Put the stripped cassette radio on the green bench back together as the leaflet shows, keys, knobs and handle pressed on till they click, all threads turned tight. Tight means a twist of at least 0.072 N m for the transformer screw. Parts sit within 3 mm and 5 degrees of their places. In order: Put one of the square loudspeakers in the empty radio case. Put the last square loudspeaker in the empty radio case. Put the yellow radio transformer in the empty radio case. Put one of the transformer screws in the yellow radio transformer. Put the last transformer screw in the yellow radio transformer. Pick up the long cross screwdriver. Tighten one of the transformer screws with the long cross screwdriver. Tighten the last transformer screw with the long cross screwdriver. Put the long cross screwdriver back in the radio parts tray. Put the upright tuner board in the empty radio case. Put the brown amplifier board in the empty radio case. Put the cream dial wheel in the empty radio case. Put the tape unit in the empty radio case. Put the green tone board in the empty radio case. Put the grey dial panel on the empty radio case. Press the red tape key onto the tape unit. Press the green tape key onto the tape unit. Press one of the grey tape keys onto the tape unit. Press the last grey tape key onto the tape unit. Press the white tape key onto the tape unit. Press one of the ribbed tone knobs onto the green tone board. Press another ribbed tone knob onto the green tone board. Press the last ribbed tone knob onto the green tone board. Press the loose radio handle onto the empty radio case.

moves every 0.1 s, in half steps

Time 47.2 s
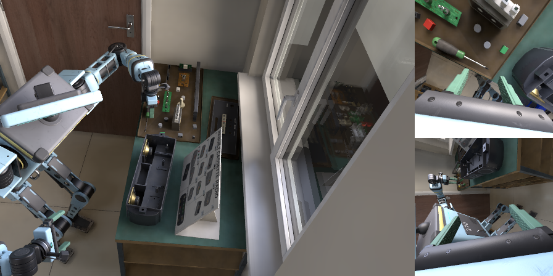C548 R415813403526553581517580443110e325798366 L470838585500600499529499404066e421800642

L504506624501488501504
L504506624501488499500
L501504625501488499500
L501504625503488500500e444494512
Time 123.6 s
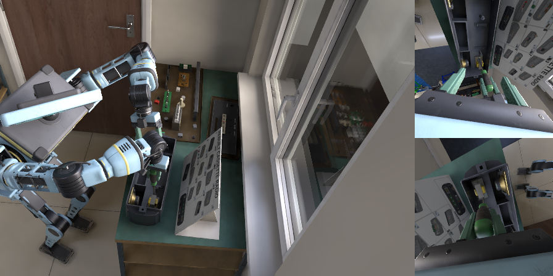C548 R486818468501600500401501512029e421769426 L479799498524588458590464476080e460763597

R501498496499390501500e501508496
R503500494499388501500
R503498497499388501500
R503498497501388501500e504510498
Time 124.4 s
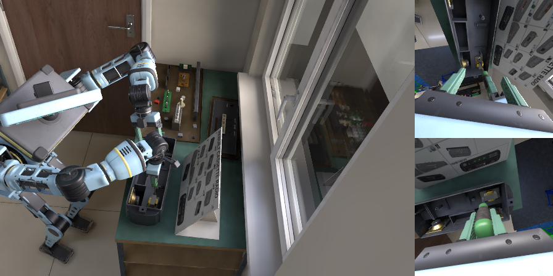C548 R488818466500600501498501400029e423774426 L479799498524588458590464476080e460763597

R504500501499386501500e503504508
R506500503499388501500
R504498504500388503500
R503500505500388503500e503504511
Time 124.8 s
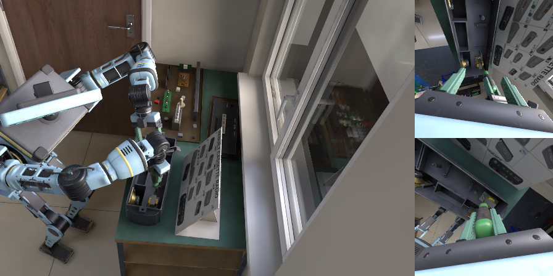C548 R488818467499600501574501433029e424776428 L479799498524588458590464476080e460763597

R502500504500388500500
R502498504500386500500
R500500503499386501500e503502505
R500500506499386501500
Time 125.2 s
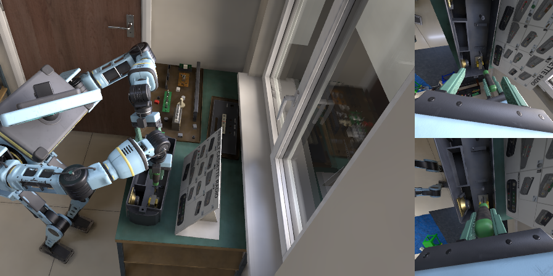C548 R489818468499600500599501511029e424777429 L479799498524588458590464476080e460763597

R497498506499386501500
R497500506500388503500e499500501
R497500503500388503500
R496498502500386500500
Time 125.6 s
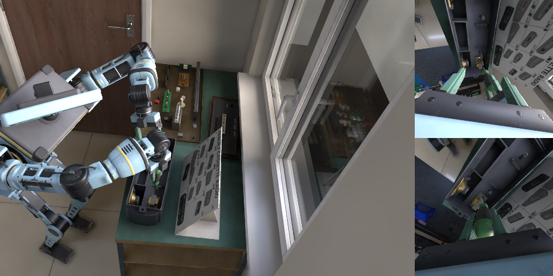C548 R488818469499600499557501582029e424777430 L479799498524588458590464476080e460763597

R495500503500386500500
R494500500500396503500e498504493
R497502500500436503500
R500504500500476500500
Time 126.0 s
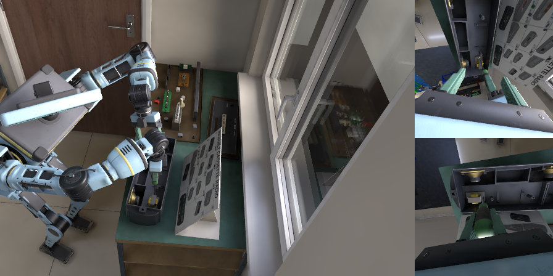C548 R487818469500600499490500600029e424778428 L479799498524588458590464476080e460763597

hold
hold
hold
R500502500
R500506500500504500500
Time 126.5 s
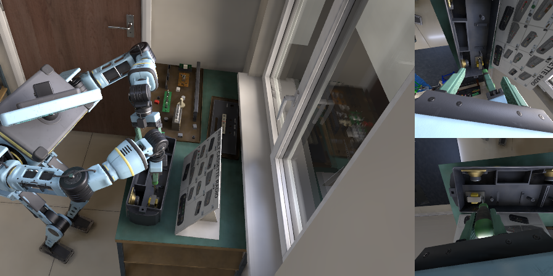C548 R487819469500600500489500599029e424779428 L479799498524588458590464476080e460763597

R500508500500524500500
R503508500500548500500
R503508500500580500500e502496507
R504508498501606499500e500494503
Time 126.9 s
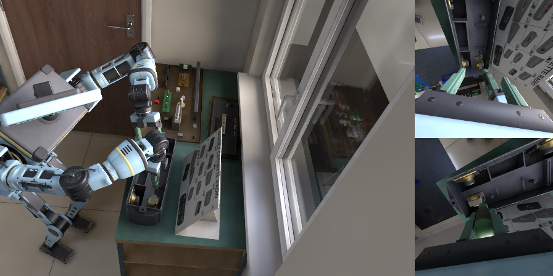C548 R488819469500600499533501594029e424779428 L479799498524588458590464476080e460763597

R505508497501616499500e502496504
R505504497501618499500
R504504498501618499500
R503504497501618499500
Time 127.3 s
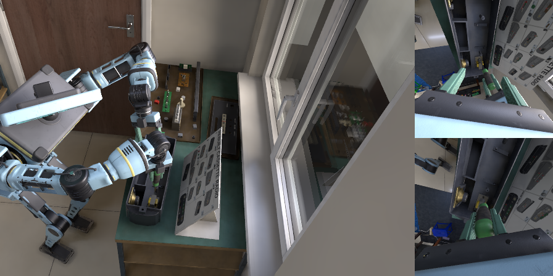C548 R489819468499600500594501534029e424778429 L479799498524588458590464476080e460763597

R501504496500620497500e497494495
R500504494501618499500
R500504494501616499500
R500504494501614499500e497494492
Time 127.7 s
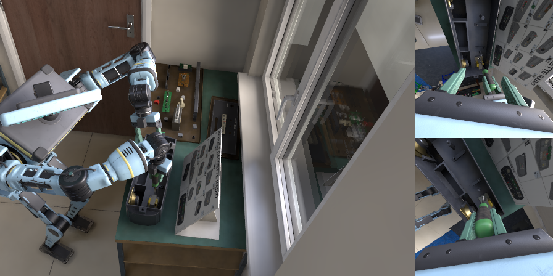C548 R489819467499600501586501449029e424777428 L479799498524588458590464476080e460763597

R498504496500614497500
R497504497500612497500
R496504496499612499500
R496504496501612499500e497494489
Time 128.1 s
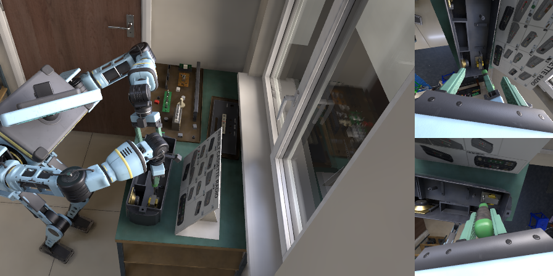C548 R488819466500600501519501402029e423776426 L479799498524588458590464476080e460764597

R494504497501614499500
R494504500500614500500e496490496
R496504502500612500500
R496506502500612500500e497488500
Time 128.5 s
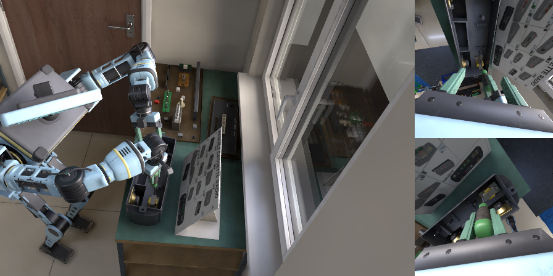C548 R487819467501600501448502415029e422774424 L479799498524588458590464476080e460763597

R495506503500612500500
R496506504500614500500
R497506503500614500500e499488507
R499506504501616501500
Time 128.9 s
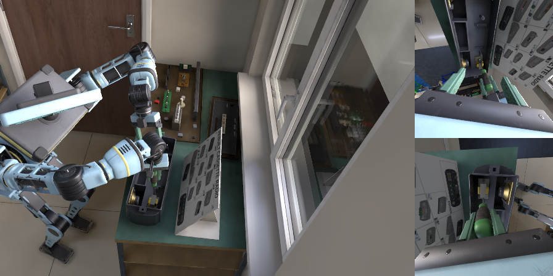C548 R486819467502600500400502494029e421771425 L479799498524588458590464476080e460763597

R499506504501594501500
R499506501499550501500
R499506501
hold
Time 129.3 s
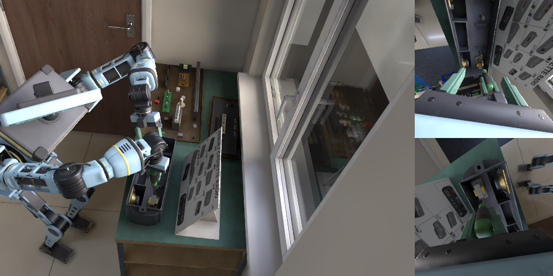C548 R486819468502600500404502527029e421770426 L479799498524588458590464476080e460763597

hold
R499498499
R499492499500490503500
R497488497500452503500
R497492497500410503500e500504497
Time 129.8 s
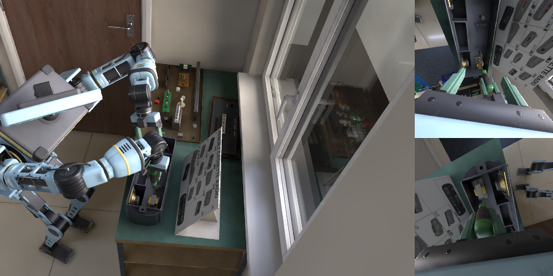C548 R486818468500600500401500512029e421771426 L479799498524588458590464476080e460763597

R501496496500390500500e501504496
R504498496500388500500
R504500496500388503500
R504500496500388503500e503506503
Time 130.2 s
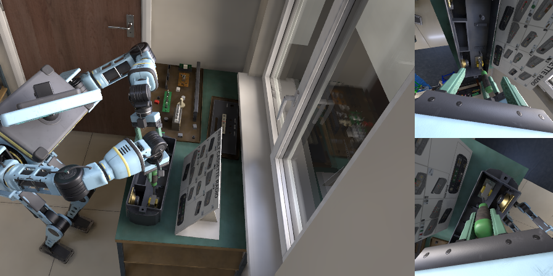C548 R487818467500600501424501435029e422773425 L479799498524588458590464476080e460764597

R504500498499388501500
R503498500500388500500
R504500501500388503500
R506500500499388501500e503504508
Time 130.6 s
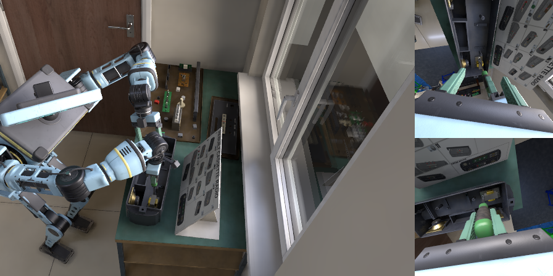C548 R487818466500600501488501401029e423775426 L479799498524588458590464476080e460763597

R504500501499386501500
R504498501500386500500
R504500504501388501500e503504508
R504500504499388501500
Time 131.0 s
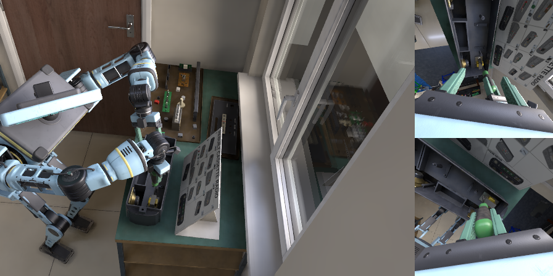C548 R488818467499600501574502433029e423776427 L479799498524588458590464476080e460763597

R503498505499388501500
R500500506499386501500
R500500506499386501500e500500506
R499500504500388500500
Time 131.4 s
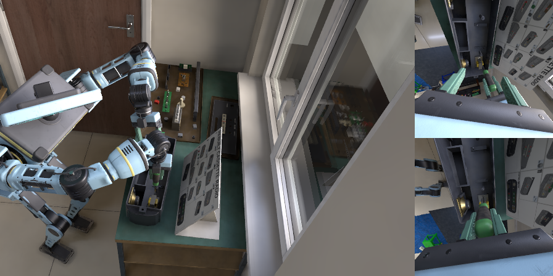C548 R489818468499600500599501512029e424777429 L479799498524588458590464476080e460764597

R499498504501388501500
R497500503500388503500e501502501
R496500504499386501500
R496498504499388501500
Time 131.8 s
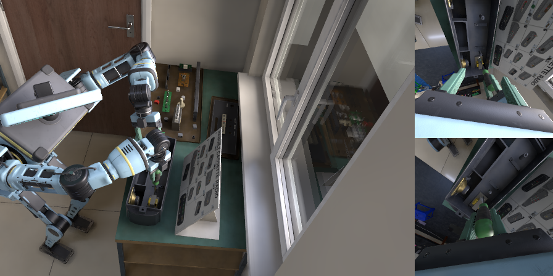C548 R488818469499600499557501582029e424778429 L479799498524588458590464476080e460763597

R496500502499388501500e498500496
R494502500501396501500
R496502499501434501500
R499502499500476500500
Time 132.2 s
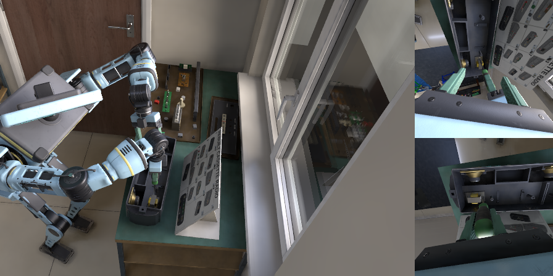C548 R487818469500600500491500600029e424779428 L479799498524588458590464476080e460764597

hold
hold
hold
R500504500
R501508501500504500500
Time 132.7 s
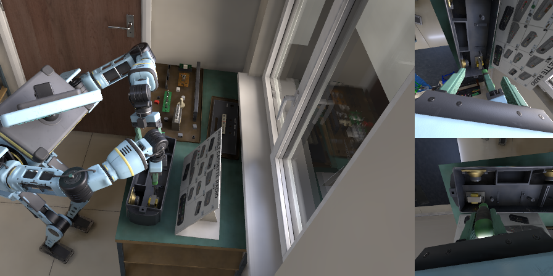C548 R487819469500600500489500599029e424779428 L479799498524588458590464476080e460764597

R501508501500522500500
R501506501500548500500
R503506500501580499500
R506506500504606498500e501500501
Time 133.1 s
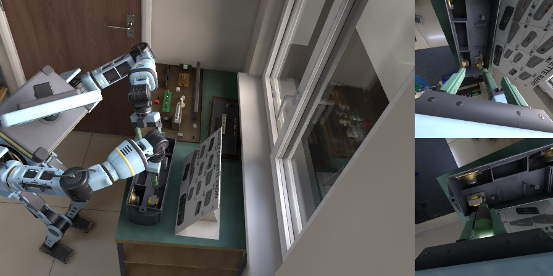C548 R488820469500600498523502597029e424779428 L479799498524588458590464476080e460764597

R507504498504618498500
R504504498501618499500e499494501
R504504498501618499500
R504504496501618499500
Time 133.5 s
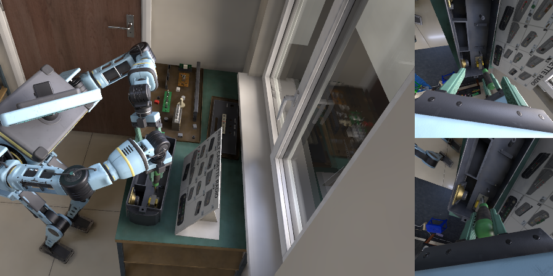C548 R488820468499600499590501543029e424778429 L479799498524588458590464476080e460763597

R503504494501618499500e497498495
R501504496500618497500
R500504494500616497500
R500504494500614497500e495496488
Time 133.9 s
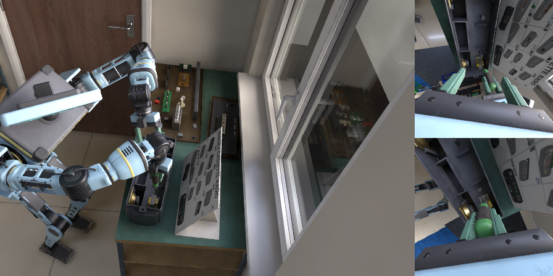C548 R489820467499600500595501468029e424778428 L479799498524588458590464476080e460764597

R497504495501612499500
R497504495500612497500e495494488
R496504496500612497500
R497504497500612500500e495494493
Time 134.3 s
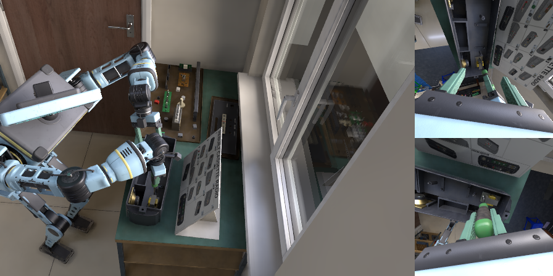C548 R488820466500600501529501404029e423777425 L479799498524588458590464476080e460763597

R496504499500612500500
R494506500500614500500e496488496
R503500500500458500500
hold
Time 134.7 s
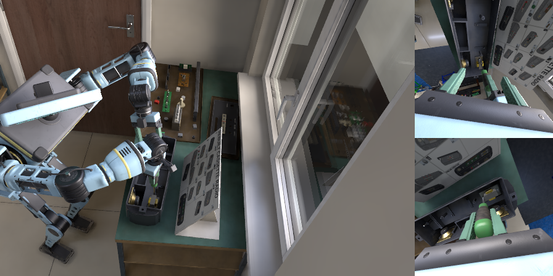C548 R487819466501600502478502403029e422775425 L479799498524588458590464476080e460764597

hold
hold
R500500500
R500500500500502500500
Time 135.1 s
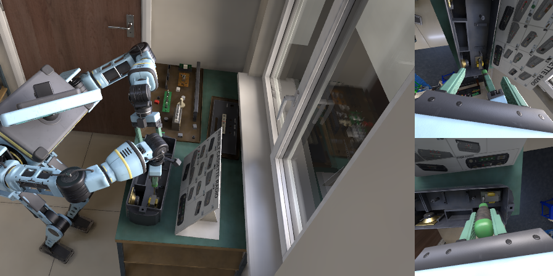C548 R488819466500600502506502400029e423776425 L479799498524588458590464476080e460763597

R500500500500512500500
R500498500500516500500
R500496500
R500492500
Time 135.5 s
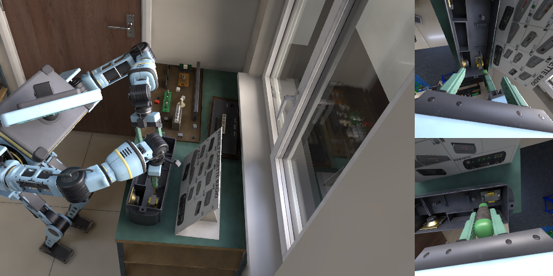C548 R488819466500600502498502400029e423776425 L479799498524588458590464476080e460763597

R500488500
R500490500
hold
hold
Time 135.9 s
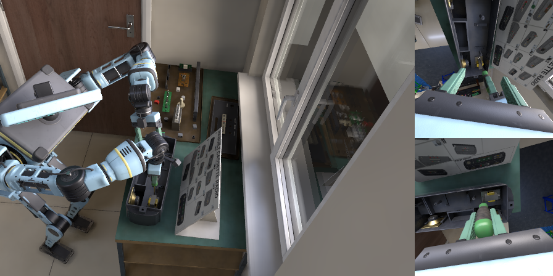C548 R488818466500600502498502400029e423775426 L479799498524588458590464476080e460763597

R500494500500486500500
R500486500500468500500
R501476501500444500500
R504470504499424501500
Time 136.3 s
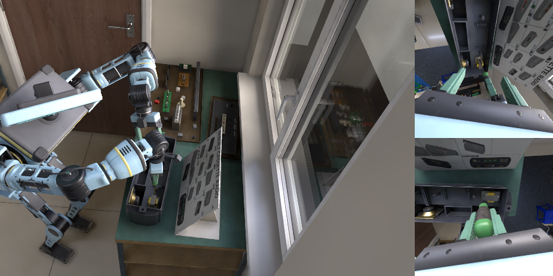C548 R488815466500600502522502403029e423774427 L479799498524588458590464476080e460763597

R504466504497410500500e501484523
R504462504499402501500e497480524
R503462500499398501500e501486523
R503468500499398501500e498486520
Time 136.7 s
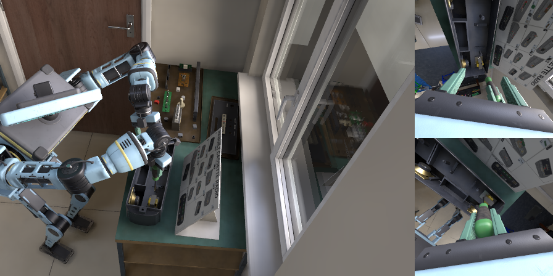C548 R489808467499600501575501433029e423771432 L479799498524588458590464476080e460763597

R501480493499398501500
R498490485501398501500
R496500475501398501500
R494504471501398501500
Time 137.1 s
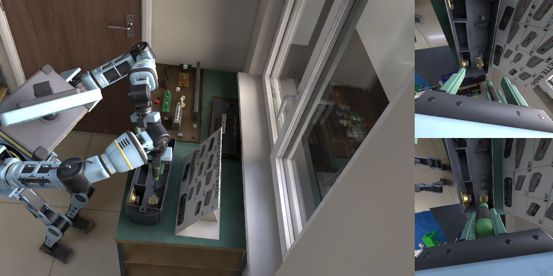C548 R488804464499600501599501514029e423771431 L479799498524588458590464476080e460763597

R494506471500398500500e492504466
R494506473501398499500e492500466
R494506473503398500500e491504468
R494506471501400501500
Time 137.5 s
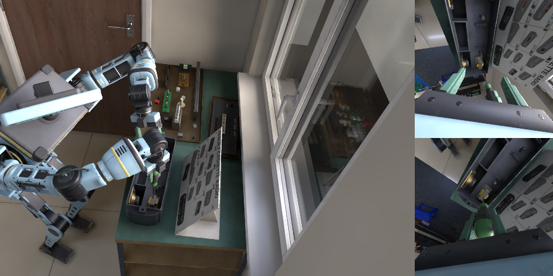C548 R487806458500600502562499579029e421772423 L479799498524588458590464476080e460763597

R496506472500406500500
R496506478500416500500
R496504483500436500500
R498502490500460500500
